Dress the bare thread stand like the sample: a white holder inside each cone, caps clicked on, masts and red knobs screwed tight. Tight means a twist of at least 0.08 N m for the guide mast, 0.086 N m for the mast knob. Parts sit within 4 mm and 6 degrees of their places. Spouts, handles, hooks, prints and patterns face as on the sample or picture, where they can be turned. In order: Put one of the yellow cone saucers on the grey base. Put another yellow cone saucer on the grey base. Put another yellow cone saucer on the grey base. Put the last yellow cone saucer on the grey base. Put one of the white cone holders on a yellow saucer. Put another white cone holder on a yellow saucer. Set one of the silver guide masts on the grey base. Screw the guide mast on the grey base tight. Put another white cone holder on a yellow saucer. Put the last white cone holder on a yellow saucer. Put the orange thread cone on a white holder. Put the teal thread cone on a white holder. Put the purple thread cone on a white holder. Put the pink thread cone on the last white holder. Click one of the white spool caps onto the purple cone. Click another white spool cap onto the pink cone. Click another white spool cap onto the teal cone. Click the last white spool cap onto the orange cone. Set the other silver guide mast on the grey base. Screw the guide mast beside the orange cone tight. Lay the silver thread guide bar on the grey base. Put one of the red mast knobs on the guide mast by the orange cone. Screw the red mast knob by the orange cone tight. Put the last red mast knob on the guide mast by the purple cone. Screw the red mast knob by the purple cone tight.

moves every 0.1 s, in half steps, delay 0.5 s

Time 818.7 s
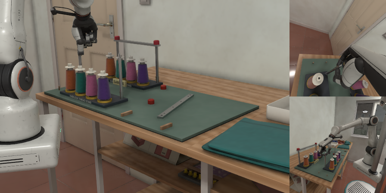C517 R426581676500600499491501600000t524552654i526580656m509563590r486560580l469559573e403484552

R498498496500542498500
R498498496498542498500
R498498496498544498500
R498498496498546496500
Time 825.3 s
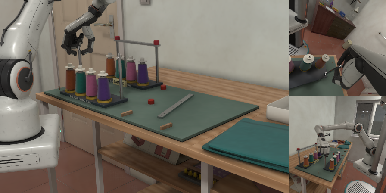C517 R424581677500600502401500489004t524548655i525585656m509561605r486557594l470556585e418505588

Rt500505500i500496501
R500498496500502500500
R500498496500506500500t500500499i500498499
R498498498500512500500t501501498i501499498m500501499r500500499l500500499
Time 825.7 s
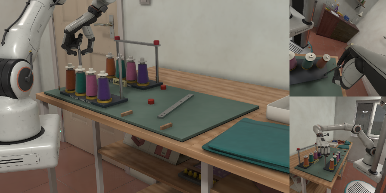C517 R424581677500600500401500484004t524548655i525585656m509561605r486557594l470556585e418508591

R498498498500534500500t501504497i501496497m500500496r500501496l500500497
R502498498500564500500t501508497i501494497m500500495r500500496l501500496
R502496496502584500500m500500495r500500496l501501496
R502496496502592498500t502508497i501495498m500500495r500500496l501501496
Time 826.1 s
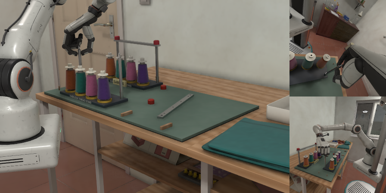C517 R425581677500600500401500486000t524550655i525583657m509561605r486557594l470556585e418508591

R502496496504594498500m500500496r500501496l501501497
R503496494504590498500m500500496r500501496l500501497
R501494494504584498500m500500496r500501496l500501497
R501494494504576496500m500500496r500501496l500501497
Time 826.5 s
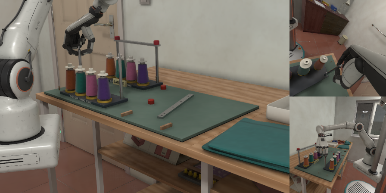C517 R425581677500600498402500519000t524551654i526580655m509562601r486557590l470556581e418503585

R501496494504564496500m500500496r499501496l500501497
R498496496504558496500
R498496496502554498500t502508497i501494498m500502498r499502498l500501498
R498496496502550498500
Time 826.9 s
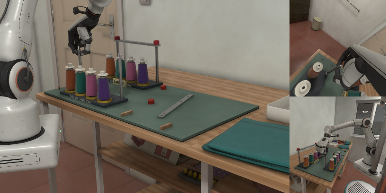C517 R426581677499600497436502577000t524552654i526580655m509562595r486558585l470557577e411490567

R498496496500546496500
R498496496500542496500
R498496496500540498500
R498496496500540498500
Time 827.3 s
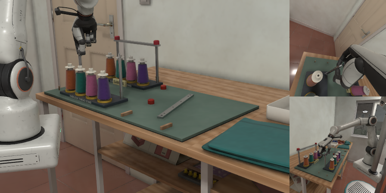C517 R426581676499600499479501598000t524552654i526580655m509562591r486559581l469559573e404484555

R498496496500542498500
R498498496500542498500
R498498496500542496500
R498496496500542496500
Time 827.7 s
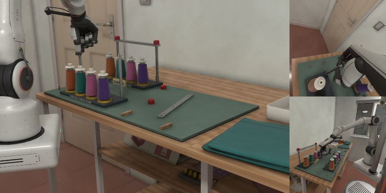C517 R426581676499600499513501599000t523552654i526581656m509564590r485560580l469559573e400483549

R498498498498544498500
R498498498498554498500
R498498496498570498500
R498496496500580498500
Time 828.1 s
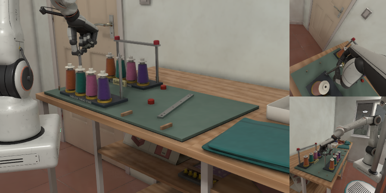C517 R426581675499600500543501591000t524552654i526581656m509564590r485560580l469559573e398482547

R498496496498588498500
R496498498498592498500
R496498498496594498500
R496498498496594500500
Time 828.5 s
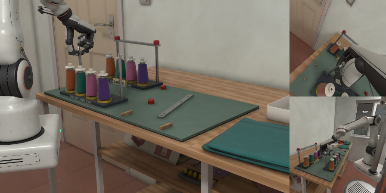C517 R426581675499600500573501568000t524552654i526581656m509564590r485560580l469559573e397483550

R498498500498592500500
R498498500498592500500
R498498500498588500500
R498498500498578502500
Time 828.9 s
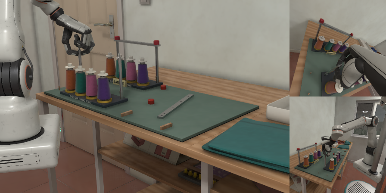C517 R425581675500600501600500509000t524552654i527580656m509564590r485560580l469559572e395487564

R500498498498568502500
R500498498498564502500
R500498498500548502500
R502498498500522502500
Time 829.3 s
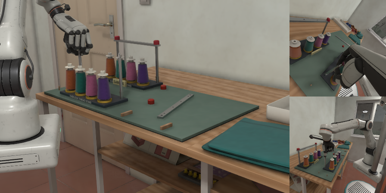C517 R424581675501600501582500443000t524552655i527580656m509564590r485560580l469559572e394498584

hold
hold
Rt502507496m500500499r500501499
Rt501503499i500498499
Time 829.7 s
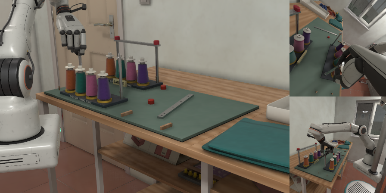C517 R424581675501600500545499411000t524552655i527580656m509564590r485560580l469559572e398511598

Rt499500500i500501500m500500501r500499500
R502498496500496500500t500499500m500500501r500499500
R502498496500488500500t500499500i500502500
R502498496500464500500t501498500i500502500
R502498496502442500500t501498499i500503500
R502498496502430500500
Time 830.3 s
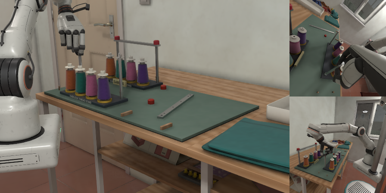C517 R424581675500600499540499408000t524551655i526580656m509564589r486561579l469559572e399514600

R502496496502422500500
R502496496502414498500
R500496496502410498500
R502496498502406500500r500500501l500500501
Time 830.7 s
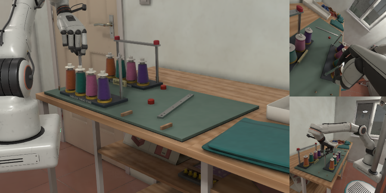C517 R424581675500600499557499418004t524548655i526582656m509564590r486560580l469559572e398511598

R504496498502406500500t500501500i499501500m500498507r500500505l499499502
R504496498502406500500m500498510r501499505l500497507
R502496500502410500500m500498510r501498509l500498504
R502496500504414500500m500500508r500498507l502498507
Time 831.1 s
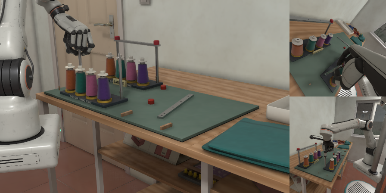C517 R425581674500600499593500464006t524547654i526584656m509564590r486560580l469559572e394497583

R502496498504420500500m500500503r499499506l502499506
R502496498504430500500m499501503
R502496500504444500500r500500503
R502496500504454502500l500500501
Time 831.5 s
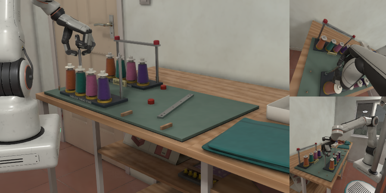C517 R425581675500600498591501541004t524548654i526585656m509561600r487558586l468557578e395485559

R504496500502456502500m500500501r500500501
R504496500502458500500
R502498498502458500500
R502498498502458502500
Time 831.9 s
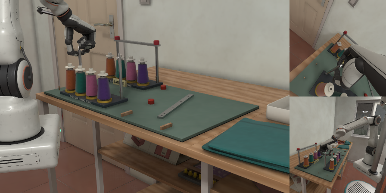C517 R425581675501600498562501578004t524548654i526585656m509561604r486557592l470556584e397483550

R502498500500458502500
R502498500500458502500
R500498500502460502500
R500498500502458502500
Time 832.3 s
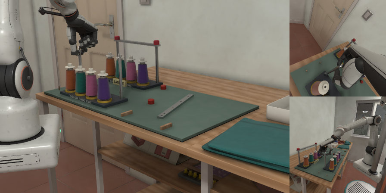C517 R426581676501600499533501594004t524548654i526585656m509561605r486557594l470556584e398482548

R500500500500452502500
R500498502500446502500
R500498502500444502500
R498498500500440504500
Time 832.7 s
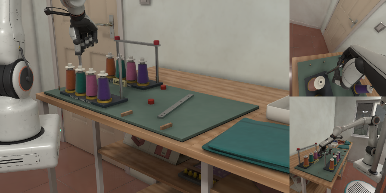C517 R426581676501600499503501600004t524548654i526585656m509561605r486557594l470556584e400483549

R498498500500430504500
R498498500500422502500
R496500502498414502500
R496500500498410504500
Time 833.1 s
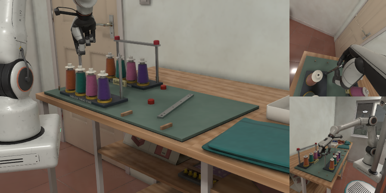C517 R426581676502600499466501594004t524548654i526585656m509561605r486557594l470556584e404484554

R498500500498408504500
R496500498496412502500
R494500497496418502500
R496500498496446502500
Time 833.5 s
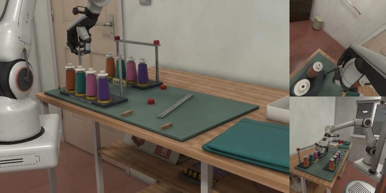C517 R425581677502600501422501563004t524548654i526585656m509561605r486557594l470556584e411489566

hold
R498500498496496500500
R498498498
R498498498
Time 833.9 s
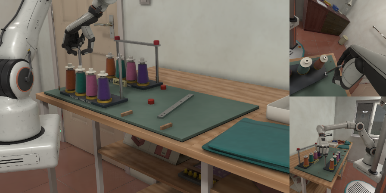C517 R424581677501600501400501501004t524548654i526585656m509561605r486557594l470556584e417502584

Rt500502500i500499500
Rt500505500i500496500
R500498498500502500500
R498498498500506500500t500499500i500495500
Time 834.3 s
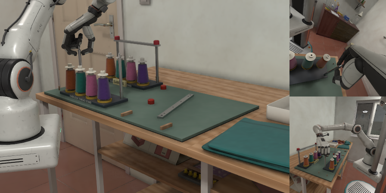C517 R424581677500600500401500484004t524548654i526585656m509561605r486557594l470556584e418508591

R498498498500514500500t501500499i500500499
R500498498500538500500t501504498i501498498m500500497r500500497l501500498
R502498498500568500500t501508497i501495497m500500495r500500496l501501496
R502498496502586500500t501508497r500500496
R503496494504592498500t502508497i501495498m500500495r500500496l501501496
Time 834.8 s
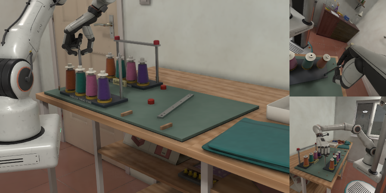C517 R424581677500600500401500485000t524550655i526583656m509561605r486557594l470556584e418508591

R503496494504592498500m500500496r500500496l501501497
R501496494504590498500m500500496r500501496l500501497
R501496494504584498500i500495498m500500496r500501496l500501497
R501496494504574498500m500500496r500501496l500501497
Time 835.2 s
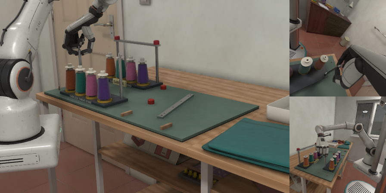C517 R425581677500600498401501513000t524551654i526580655m509562602r486557591l470556582e418502585

R498496496504564496500m500500496r499501496l500501497
R498496496502556496500t502508497i501494498m500501497r499501497l500501497
R499496494502554496500
R498496496502550496500m500502498r500502498
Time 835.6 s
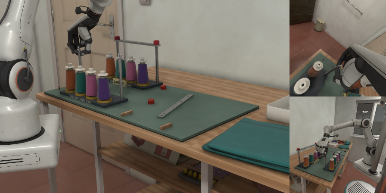C517 R426581677500600498431501573000t523552654i527580655m509562596r486557586l470557578e411490567

R498496496502544498500
R498498496500542498500
R498498496500542498500
R498496496500540496500
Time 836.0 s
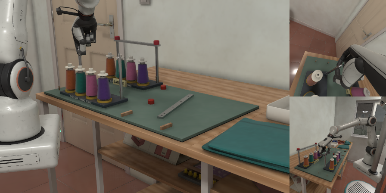C517 R426581676499600499475501597000t523552654i526580655m509562591r486558581l469559574e404484555

R498498496500540496500
R498498496500542498500
R498498496498542498500
R498498498498542498500
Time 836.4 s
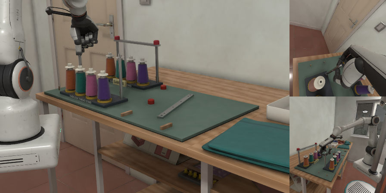C517 R426581676499600499510501600000t523552654i526580656m509564589r486560580l469559573e400483549

R498498498498544498500
R498498496498556498500
R498498496500572498500
R498498496500580496500
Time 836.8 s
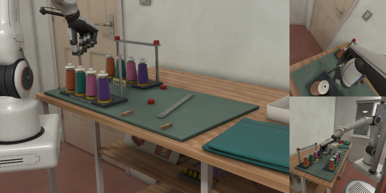C517 R426581675499600500540500592000t523552654i526581656m509564589r486560580l469559573e398482547

R498498498498586498500
R496498498496592498500
R496498498496594498500
R498498498496594500500
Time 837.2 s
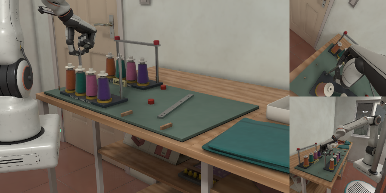C517 R426581675499600499569501572000t523552654i526581656m509564589r486560580l469559573e397483550

R498498498498592500500
R498498498498590500500
R498498500498588500500
R498498500498578502500
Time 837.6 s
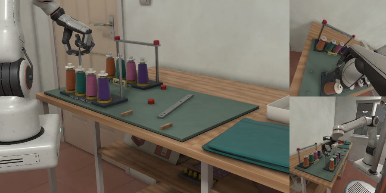C517 R425581675500600501600500507000t524552654i526580656m509564589r486560580l469559573e394489569

R500498498498570502500
R500498498498564502500
R500498498500544502500
R502500498
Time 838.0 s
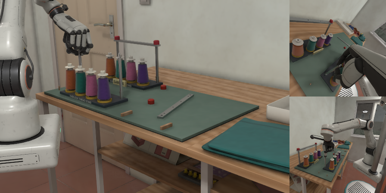C517 R424581675501600501586500449000t524552655i526580656m509564589r486560580l469559573e394498584

hold
hold
Rt502505498i501497498
Rt500501500i500499500
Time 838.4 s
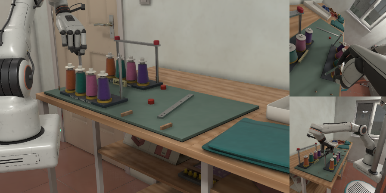C517 R424581675501600499548499412000t524551655i526580656m509564589r486560580l469559573e398511598

R502498496500496500500t500499500i500501500
R502498496500488500500t500499500i500501500
R502498496500466500500t500499500i499502500
R502498496500444500500t500498500i499503500
R502496496502430500500
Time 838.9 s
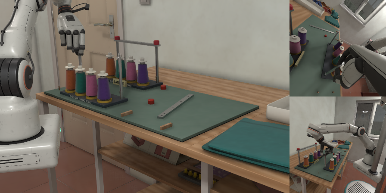C517 R424581675500600500541499409000t524551655i526580656m509564589r486560580l469559573e399513600

R502496496502420500500t501498499i500501500
R502496496502412500500
R502496496502408500500t500500499i500501500m500499502r500499501l500499501
R504496498502408498500t500501500m500499507r500497504l500500504
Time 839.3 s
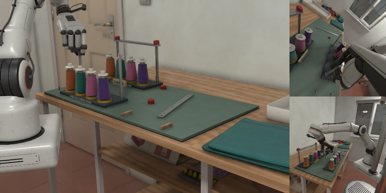C517 R424581675500600499556499417003t523549655i526582656m509564589r486560580l469559573e398511598

R504494498502406498500m500498510r500498508l500498504
R502496498502406500500i500501500m500499510l501497508
R502496498504408500500m500500507r500500504l501498506
R504496500504416500500m500500503r500500503l500501504
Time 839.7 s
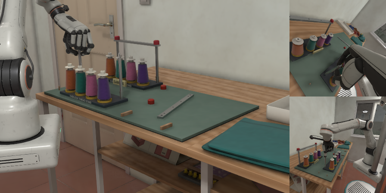C517 R425581675499600499593500464006t524547654i526584656m509564589r486560580l469559573e394497583

R502494500504420500500m500500503r500500503l501500503
R502496500504430500500m500500503r500500503l501500502
R504496498504444500500r500500503
R504496500502454500500r500500503l500499501
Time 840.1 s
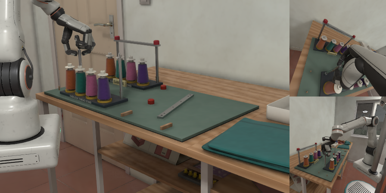C517 R425581675500600498594501533004t524548654i525585656m509561601r486558588l469556580e395487563

R502496500502458502500
R502496500502458502500
R502498498502458500500
R502498498502458500500
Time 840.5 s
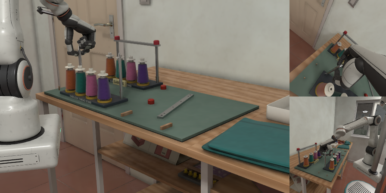C517 R425581675501600499562501579005t524548655i525586656m509561605r486557591l470556584e397483550

R502498500502458502500
R502498500500458502500
R500498500500458502500
R500498500502456502500
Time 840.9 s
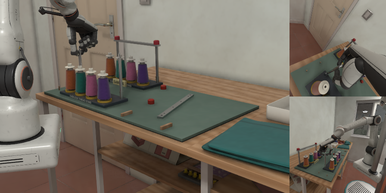C517 R426581676501600499533501594005t524548655i525586656m509562605r486557594l469555584e398482548

R500498500502452502500
R500498502500448502500
R500498502500446502500
R500498502500440504500
